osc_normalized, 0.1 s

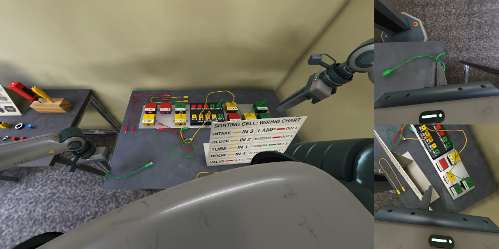R 318 -536 1095, 20 14 -97, 55 -84 0, 28. L 384 322 850, -21 4 -98, 20 98 0, 3. Base. Head -19 58. Camera 118 -23 1523, 49 -17 -85, -33 -95 0

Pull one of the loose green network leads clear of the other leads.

[0.000, 0.000, 0.000, 0.000, 0.000, 0.000, 0.57, -0.004, -0.013, 0.099, 0.002, 0.008, -0.047, 1.00, 0.000, 0.000, 0.000, 0.000, 0.000]
